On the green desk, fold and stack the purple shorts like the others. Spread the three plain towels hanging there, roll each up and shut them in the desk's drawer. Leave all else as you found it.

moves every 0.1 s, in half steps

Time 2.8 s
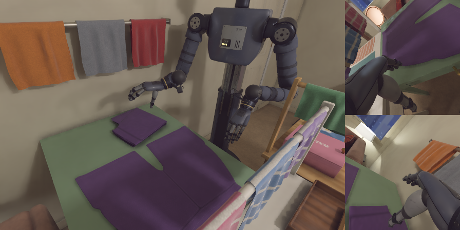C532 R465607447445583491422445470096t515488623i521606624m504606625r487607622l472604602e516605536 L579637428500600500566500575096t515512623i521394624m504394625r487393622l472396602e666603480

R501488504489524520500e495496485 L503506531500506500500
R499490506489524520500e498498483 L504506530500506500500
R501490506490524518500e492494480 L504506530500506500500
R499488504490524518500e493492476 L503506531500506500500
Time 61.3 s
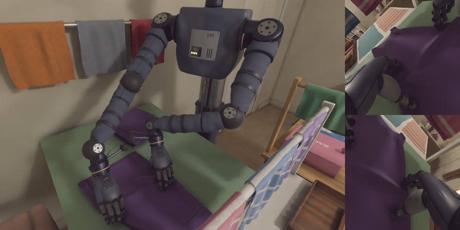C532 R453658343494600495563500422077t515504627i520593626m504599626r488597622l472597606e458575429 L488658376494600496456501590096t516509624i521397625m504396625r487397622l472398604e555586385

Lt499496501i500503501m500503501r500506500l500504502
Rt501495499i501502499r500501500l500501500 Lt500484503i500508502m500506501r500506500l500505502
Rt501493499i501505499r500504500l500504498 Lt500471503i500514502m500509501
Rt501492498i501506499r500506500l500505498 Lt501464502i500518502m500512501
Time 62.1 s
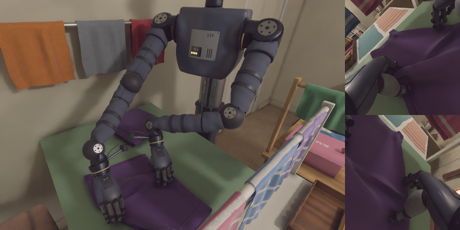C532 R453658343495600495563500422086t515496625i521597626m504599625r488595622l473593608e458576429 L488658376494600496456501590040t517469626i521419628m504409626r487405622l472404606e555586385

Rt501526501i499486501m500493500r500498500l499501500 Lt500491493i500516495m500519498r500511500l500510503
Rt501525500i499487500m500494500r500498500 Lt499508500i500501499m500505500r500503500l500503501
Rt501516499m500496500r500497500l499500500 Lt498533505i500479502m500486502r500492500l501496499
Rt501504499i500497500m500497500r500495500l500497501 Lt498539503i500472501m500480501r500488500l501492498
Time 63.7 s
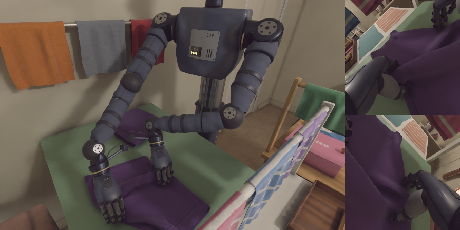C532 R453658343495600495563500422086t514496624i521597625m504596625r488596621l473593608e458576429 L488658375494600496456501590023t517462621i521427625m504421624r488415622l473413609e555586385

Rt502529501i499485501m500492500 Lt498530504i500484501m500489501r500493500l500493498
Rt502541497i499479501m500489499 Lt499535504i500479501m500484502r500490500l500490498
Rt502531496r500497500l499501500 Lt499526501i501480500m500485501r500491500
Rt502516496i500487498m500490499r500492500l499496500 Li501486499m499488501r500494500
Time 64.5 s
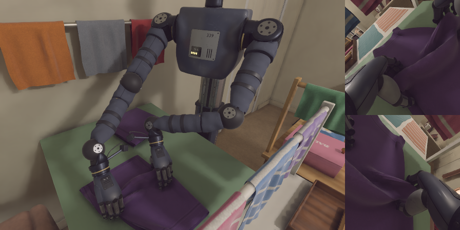C532 R453658343495600495563499422027t516529622i520572624m504572624r488571622l472573609e458576430 L488658376494600496456501590083t515500624i521401625m504404624r487404622l473406607e555586385

Rt499488502i500506501m500507501r500506501l500504501 Lt501490501i499506501m500504501r500505500l500502501
Rt499479502i501516501m500516501r500514501l500518500 Lt501480501i499509502m500507501r500505500
Rt500475501i501520500m500519500r500520500l500520498 Lt501476499i499511501m500508500r500505500l500503501
Rt500478500i501517500m500513500r500516499l501513497 Lt500487499i500507500r500504500l500503501
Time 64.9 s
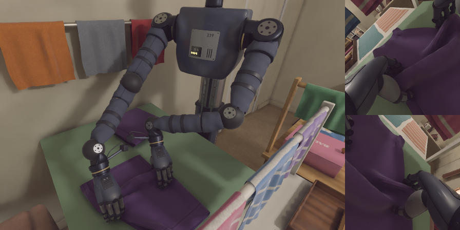C532 R453658343495600495563500422059t514512625i521585626m504586625r488583623l472588610e458576430 L488658376494600496456501590059t516484625i521411626m504409625r487409622l473408608e555586385

Rt501483499i500512499l500506498 Lt500496499i500506499m500508500r500507500l500506501
Rt501489499i500507499 Li500505499m500508500r500510500l500509501
Rt501493499 Lt500502500r500509500l500508500
Rt501503501i500499501m500499500r500496500l500496501 Lt500502500m500505501r500505500l500504500
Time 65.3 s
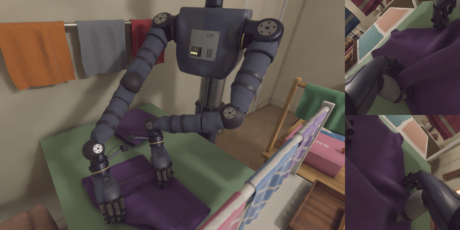C532 R453658343495600495563500422083t515496624i521596625m504592625r488593622l472594607e458576429 L488658375494600496456501590049t516480624i521416625m504416624r487419622l473418610e555586385

Rt501518502i500490502m500496500r500495500 Lt499507500i500498500m500500501r500498500l500497500
Rt502532500i499483501m500492500l500497501 Lt499514500i500494500m500495501r500491500l500493500
Rt503542495i499478500m500490499 Lt500515500i500493500m500493500r500489500l500492499
Ri500483499m500491499r500497500l500497501 Lt500511500i500494500m500493500r500490500l500492498
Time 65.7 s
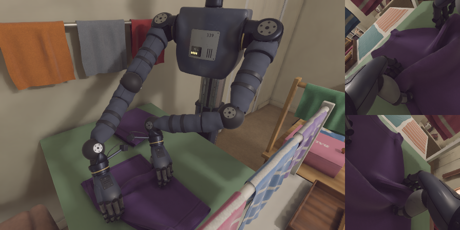C532 R453658343494600495563500422045t515522625i520581626m504585625r488588622l472590609e458576430 L488658376494600496456501590065t515492624i521412625m504413625r488412622l473412609e555586385

Rt502520494i500484497m500486498r500489500l500489500 Li500496500m500494501r500493500
Rt500503499m500487500r500482500l500482500 Li501497500
Rt499495501i500492499r500484500l500485500 Lm500496501r500498499
Rt499493502i500496500r500489499l500490500
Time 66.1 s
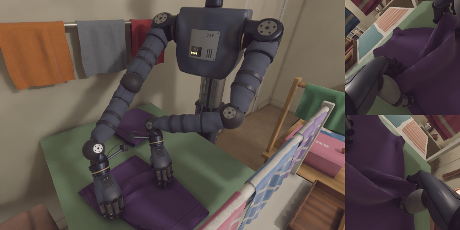C532 R453658343495600495563499422019t517536621i521570624m504570624r488571622l472573609e458576430 L488658376494600496456501590073t515497624i521408625m504410625r488406622l472407608e555586385

Rt499494502i500498500r500496500l500496500 Lt500499500i500502500m499499501r500503500l500501501
Rt499488503i500506501m500507501r500506501l501504501 Lm499500501
Rt499478502i500515501m500516501r500517501l500518500 Lr500503500
Rt499474502i500519501m500518501l499520499 Li500502500r500502500
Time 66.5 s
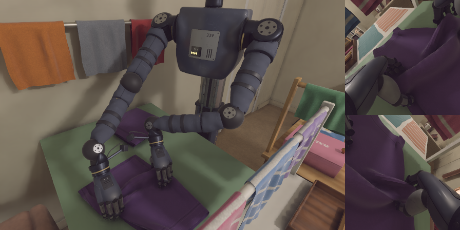C532 R453658343495600495563499422037t515524624i521575626m504576625r488575623l472577611e458576430 L488658376494600496456501590072t515497624i521409625m504410625r488409621l473409609e555586385

Rt500477500i501516500m500513500r500515499l501513498
Rt501482499i501511499 Li499502500
Rt501488499i501507499l501501500 Lm500499501
Rt501492499i500505499
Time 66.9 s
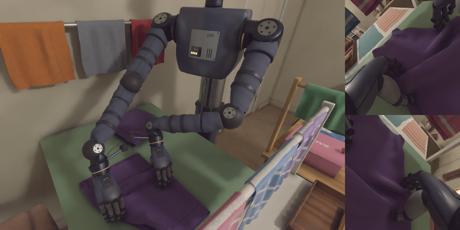C532 R453658343495600495563500422075t514500624i521592625m504589626r488589622l473590609e458576430 L488658376494600496456501590071t515497624i521411625m504410625r488410621l473410609e555586385

Rt501502500i500499500m500499500r500497500l500498501 Lt500497500i500502500m500501501r500506500l500504500
Rt501520501i500490501m500495500r500495500l500496500 Lt500490500i500505500m500503500r500507500l500505500
Rt502535498i499482500m500492499 Lt501484500i500508500m500504500l500504500
Rt503541494i499479499m500490498r500497500l500498500 Lt501487500i500507500m500505500r500504500l499501499
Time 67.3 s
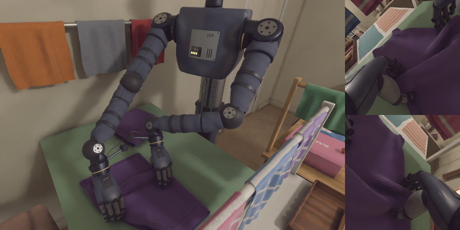C532 R453658343494600495563500422056t514513625i521584626m504585625r488585622l473586609e458576430 L488658376494600496456501590060t515488624i521415625m504412625r488416621l474417611e555586385

Rt503528494i500484498m500489498r500493500l500494500 Lt500494500i500505500m500506500r500505500l499501498
Rt501511497i500489498m500488499r500486500l500487500 Li500504500m500507501r500507500l499503498
Rt499497501i500493499m500491500r500485500l500486500 Lr500506500l499504498
Rt499494502i500495500m500495501 Li500503500r500504500l499501499
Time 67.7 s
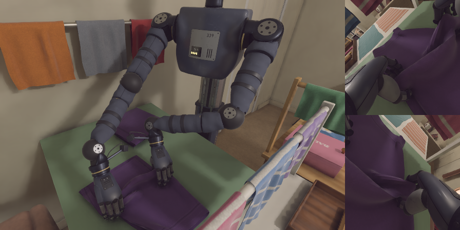C532 R453658343495600495563500422019t517536621i521571624m504571624r488572622l473574609e458576430 L488658375494600496456501590050t515483624i521420625m504416625r488422621l473422609e555586385

Rt499491503i500500501m500501501r500498500l500499501 Lt500502500i501500500m500503500r500500501l500499500
Rt499483503i500508501m500510501r500510500l500506501 Lt500506500i500496500m499500500r500494500l500495501
Rt499477502i500515501m500516501r500512500l500515500 Lt500509500i500493500m500497500r500491500l500490500
Rt500478501i500515500m500514500r500513500 Lt500508500r500491500
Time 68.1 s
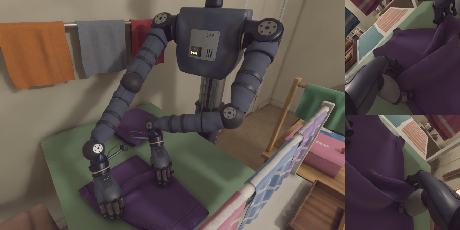C532 R453658343495600495563499422041t515521624i521577625m504579625r488577622l473579611e458576430 L488658376494600496456501590056t515488624i521418625m504415625r488418622l472416610e555586385

Rt500481500i501513500m500508500r500510500l501507499 Li500495500m500498501r500493500
Rt501487500i501508500l500504499 Li500496500r500495500
Rt501491500i501506500
Rt501498500i500501500m500499500r500499499l499501500 Lt500499500i501500500m500500501r500500499l500501500
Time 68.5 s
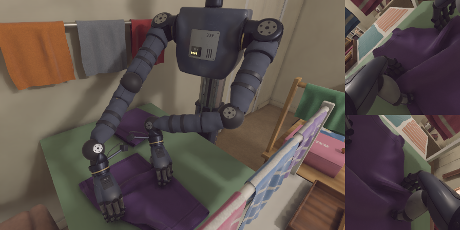C532 R453658343495600495563500422069t515503624i521589625m504586625r488587622l473588609e458576430 L488658376494600496456501590064t515492624i521413625m504414625r488411622l472412609e555586385

Rt501510500i500496500m500498500r500495500l500496500 Lt500494500i500503500m500501501r500507500l500505500
Rt501525499i499488500m500494500r500495500 Lt500488499i500506500m500503500
Rt502538494i499481499m501491499 Lt501484499i500508500m500504500r500506500l500504500
Rt503533493i500482498m501490498r500496500l500497500 Lt500490499m500504500r500505500l500503500
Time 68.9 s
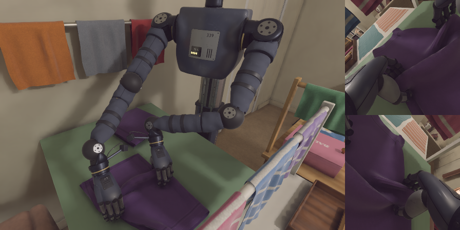C532 R453658343494600495563500422041t515524623i520579625m504581625r488582622l473584609e458576430 L488658376494600496456501590051t515482624i521418625m504415625r488418622l472417609e555586385

Rt502518495i500488498m500491499r500493500l499495500 Li500505500m500505501r500505500l500504500
Rt500501500i500496499m500497500r500495500l500495500 Lt500501500i500502500m500504500r500503500l500502500
Rt499484504i500505501m500504501r500501500l500501500 Lt500507501i500499500m500501501r500498500l500497500
Rt498474504i500511501m500510501r500507500l501504500 Lt500511501i500496500m500499501r500495500l501495500
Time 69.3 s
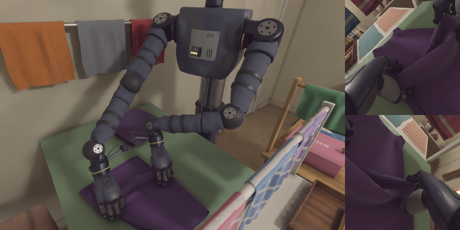C532 R453658343495600495563500422024t516534621i521572624m504575624r488577622l472579609e458576430 L488658375494600496456501590046t515480624i521421625m504417625r488421622l472419609e555586385

Rt499475503i500512501m500509501r500507500l501505500 Li500496500r500495500
Rt499479502i501511501l500504500 Li500496500r500496500l500497500
Rt500485500i501507500 Li500497500r500498500
Rt501489500i501505500 Lm499500501
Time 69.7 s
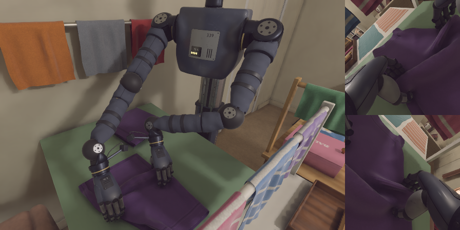C532 R453658343495600495563500422060t514508624i521584625m504583625r488584622l473585609e458576430 L488658376494600496456501590058t515489625i521417625m504416625r488416622l472414609e555586385

Rt501498500i500501500m500499500r500499500l500499500 Lt500499500i500501500m499502501r500501500l500502500
Rt501511500i500495500m500498500r500495500l500495500 Lt500494500i500503500m500501500r500505500l500506500
Rt502527497i499487499m500494499 Lt500487499i500506500m500503500
Rt503539493i499480498m500491499 Lt501481497i500510499m500505499r500504500
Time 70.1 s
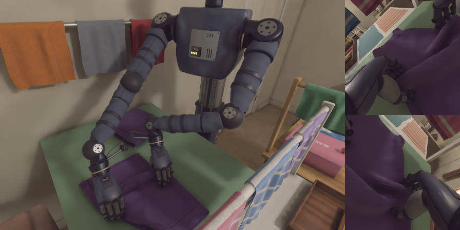C532 R453658343495600495563500422051t514515624i521581625m504581625r488580622l473581609e458576430 L488658376494600496456501590052t515484624i521419625m504416625r488420622l472419609e555586385

Rt503533492i499482497m500489498r500495500l500496500 Lt501485498m500506500r500504500l500503500
Rt501516496i500488498m500490499r500491500l500491500 Lt500494499m500507500r500506500l500505500
Rt500501501i500494500m500493500r500490500l500490500 Li500503500r500506500l500505500
Rt500494503i500497501m500498501r500495500l500495500 Lt499503501i500501501r500503500l500502500
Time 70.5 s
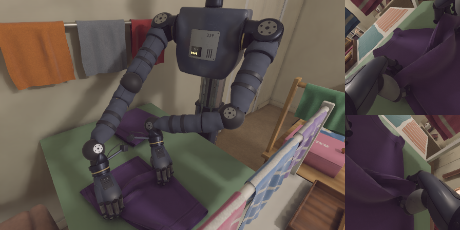C532 R453658343495600495563500422013t516540620i520568624m504569624r488571622l472573609e458576430 L488658375494600496456501590033t516472623i521427625m504421624r488426622l472424609e555586385

Rt499486504i500504501m500505501r500503500l500504500 Lt499508502i500497501m500501501r500498500l500497500
Rt499479503i501510501m500510501r500509500l500509500 Lt499512502i500495501m500500501r500495500l500495500
Rt499480503i501511501m500509501r500509500l500509500 Lt500510501i500495500m500500501r500495500l500495500
Rt499483501i501510500 Li500495500r500496500
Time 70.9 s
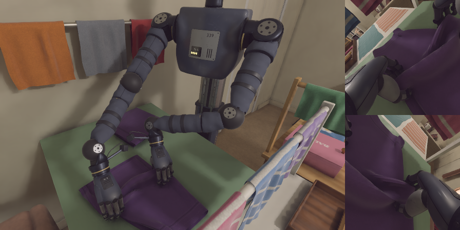C532 R453658343495600495563499422039t515522624i521575625m504577625r488577622l472579610e458576430 L488658376494600496456501590045t515483625i521423626m504421625r488422622l472420609e555586385

Rt500487500i500508500m500502500
Rt500490500 Li500497500r500499500
hold
Lm499501501
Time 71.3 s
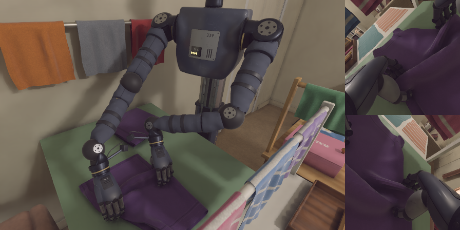C532 R453658343495600495563500422055t514510624i521581625m504579625r488579622l472581610e458576430 L488658376494600496456501590049t515485625i521420625m504421625r488421621l472419609e555586385

Rt501504500i500499500m500499500r500495500l500496500
Rt502516499i500494500m500497500l500495500
Rt502526496i500488499m500494499
Rt503527495i500487499m500494499
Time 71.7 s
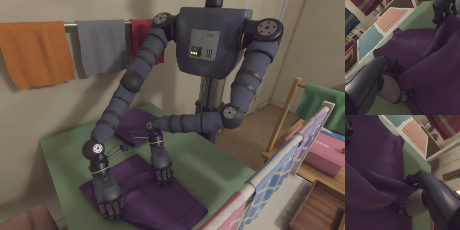C532 R453658343494600495563500422031t515528622i521573625m504574625r488575622l472577610e458576430 L488658376494600496456501590049t515485625i521420625m504421625r488421621l472419609e555586385

Rt501515497m500494499r500495500l500496500 Li501500500
Rt500503500m500495500r500493500l500493500
Rt499497502m500496500r500493500l500493500
Rt499495502i500498500m500498501r500495500l500495500 Li499500500
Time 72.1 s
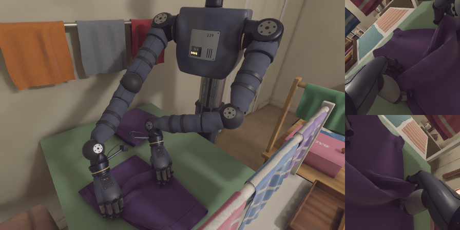C532 R453658343495600495563499422020t516534622i521569624m504568624r488567622l472570610e458576430 L488658376494600496456501590049t515485625i522420625m504421625r488421621l472419609e555586385

Rt499495502r500496500l500496500
Rt500495502i500499501m500499501 Lm500501501
Rl500498500 Li500501500
Rm500499500r500498500l500498500
Ri500499500m500499500 Lt500499500m500501500r500503500l500503500
Rt500495501i500502500m500502500r500503500l500503500 Lt500492499i500503500m500502500r500506500l500505500
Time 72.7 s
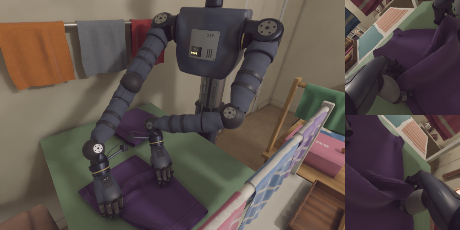C532 R453658343495600495563499422023t515530624i521569625m504567625r488563622l472565610e458576430 L488658376494600496456501590049t515485625i521421625m504421625r488421621l472420609e555586385

Rt500490501i500506500m500507500r500510500l500510500 Lt501486498i500506500m500504500
Rt500487501i500508500m500510500r500513500l500512500 Lt501484497i500508499m500505499l500503500
Rt500487500i500508500r500511500l501511499 Lt500491498r500503500l500503500
Rt500489500i500506500 Lt500498500m500505500r500504500l500504500
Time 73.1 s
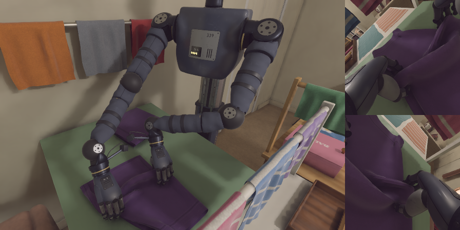C532 R453658343495600495563500422040t515521624i521575625m504576625r488576622l472577609e458576430 L488658376494600496456501590030t516471622i521428625m504424624r488427621l472425609e555586385

Rt500491500i500505500 Lt499503501i500501500l500504500
Li500500501r500503500
Rt501500500i500501500r500496500l500496500 Lt500503501
Rt501509500i500496500m500498500r500494500l500494500 Lt500504501i500498501m500501501r500499500l500499500
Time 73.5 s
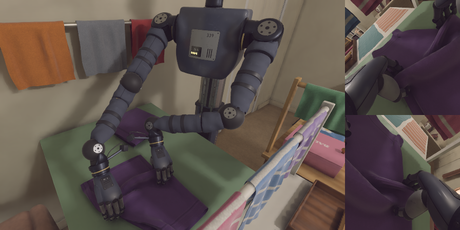C532 R453658343495600495563500422048t514515624i521579625m504577625r488577622l473579609e458576430 L488658376494600496456501590032t515474623i521429625m504425625r488431621l472429609e555586385

Rt502519498i500491499m500496499 Lt500507501i500497500m500500501r500495500l500495500
Rt503527494i500486498m500493498 Lt500508501i500496500m500499501r500493500l501493500
Rt502521495r500497499l500497500 Li500496500
Rt500508499i500494500m500495500r500496500l500495500
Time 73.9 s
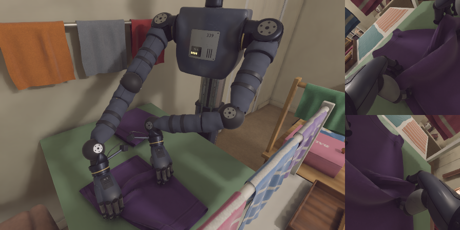C532 R453658343495600495563500422017t517537620i521568624m504571624r488572622l473574609e458576430 L488658376494600496456501590042t515481625i521425625m504424625r488425622l473422610e555586385

Rt499498502i500498501r500495500l500495500 Li500497500
Rt499496502r500496500l500496500 Lt500499500i500499500m500501501r500501500l500501500
Rt499493502i500501500m500501501r500500499l500500501
Rt499488502i500504500m500504501r500505500l500505501 Li500501500m500502500
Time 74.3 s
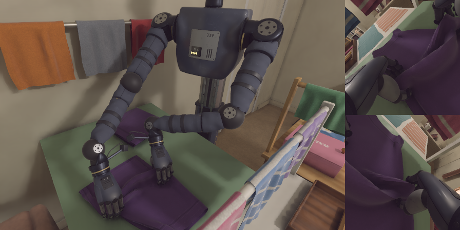C532 R453658343495600495563499422019t516534623i521568625m504568625r488567621l473569609e458576430 L488658376494600496456501590042t515482625i521424625m504424625r488424622l473422610e555586385

Rt499486502i500506501m500506501r500508500l500508500 Lt500494499i500502500m500501500r500505500l500505500
Rt500487501i500506500 Lt500490498i500504499m500502499
Rt500489501i500505501 Lt500488498i500505499m500503500
Rt501491501i500505501 Lt500493499r500502500l500502500
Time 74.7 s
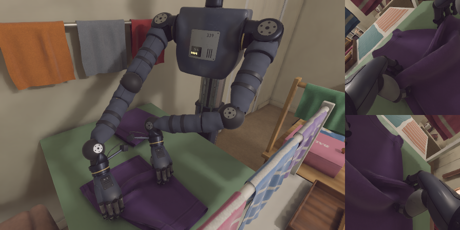C532 R453658343495600495563500422037t514522624i521573625m504574625r488575622l472577609e458576430 L488658376494600496456501590032t516474623i521428625m504425624r488429622l473427610e555586385

Rt501493501 Lt500499500i500501500r500502500l500502500
Rt501496501i500501500m500499500r500499500l500499500 Lr500502500
Lt500503501i500499501r500501500l500500499
Rt501505499i500496499r500493500l500493500 Lt500505501i500499501m500501501r500498500l500497500
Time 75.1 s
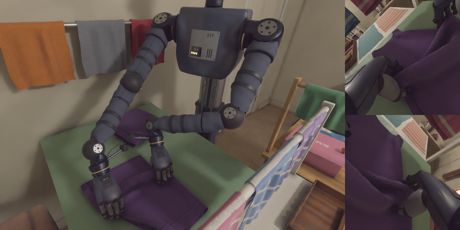C532 R453658343495600495563500422041t515518625i521575626m504573625r488574622l472576609e458576430 L488658376494600496456501590031t515474624i521429625m504426625r488430622l473429609e555586385

Rt501512498i500493499m500497499l500494500 Lt500506501i500498501r500496500l500496500
Rt501518497i500490499m500496499 Lt500505500
Rl500498500 Lt500504500
Rt501509498m500497499r500497500l500497500 Lt499500500i500501500m499500500r500501500l500502500
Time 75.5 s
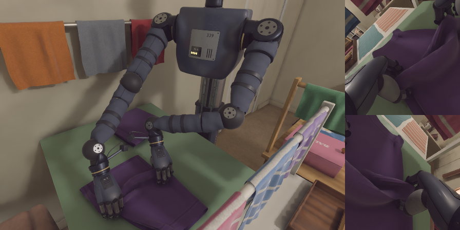C532 R453658343495600495563500422021t515533622i521567625m504570624r488568621l472570609e458576430 L488658376494600496456501590038t515480624i521428625m504426625r488427622l473425609e555586385

Rt500502500m500497500r500496500l500496500 Lt500493499i500503499m500501500r500505500l500505500
Rt500498501r500496500l500496500 Lt501485498i500507499m500503500
Rt500497501i500498500 Lt502479495i500510498m500505499
Rt500497501 Lt502478493i500512497m500507499r500502500
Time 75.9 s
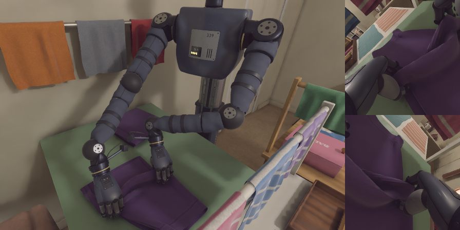C532 R453658343495600495563499422020t515532623i521566625m504567625r488564621l472566609e458576430 L488658376494600496456501590017t516464622i521435624m504428624r488432621l473430609e555586385

Rt500496501i500500501m500501500r500501500l500501500 Lt501486495i500509498m500506499r500503500l500503500
Rt500494501i500502500m500502501r500505500l500505500 Lt500497499i500504499m500504500r500503500l500504500
Rt500493501i500504500m500503501r500507500l500507500 Lt499503502i500502500r500503500
Rt500494501 Lt499505503i500500501m500501501l500502500
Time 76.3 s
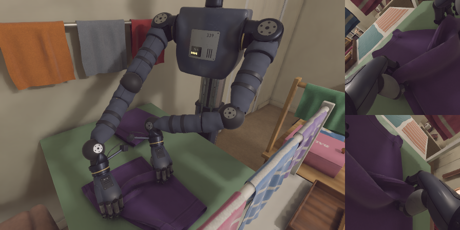C532 R453658343495600495563500422026t515527624i521568625m504569625r488569622l472571609e458576430 L488658376494600496456501590013t516462621i521437624m504431624r488435621l472434609e555586385

Rt500494501i500503500 Lt499506502r500502500
Rt500496501i500501501m500499500r500499500l500499500 Lt499504501i500499500l500501500
Lt499504501i500498501r499500500l500499500
Rt500503500i500499500r500495500l500495500 Lt499506502i500496501r500497500l500497500
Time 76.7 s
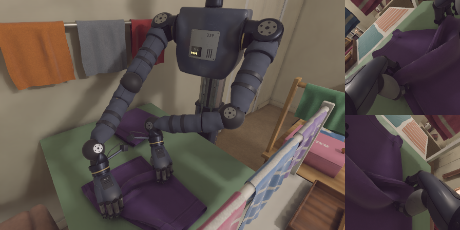C532 R453658343495600495563500422028t515525624i521569626m504569625r488569621l472571609e458576430 L488658376494600496456501590019t515468623i521436625m504430624r487436622l472434609e555586385

Rt501510498i500496499m500497499r500495500l500495500 Lt500508501i500495501r500495500l500495500
Rt501515496i500493498m500496498 Lt500505501i500497501m500503501r500497500l500497500
Rt502517495i500491498m500495498r500498500l501498500 Li500497500m500504501l500499500
Rt502517495i500490498m500495499r500498500l501498500 Lt500499500i500501500m500500501r500501500l500502500
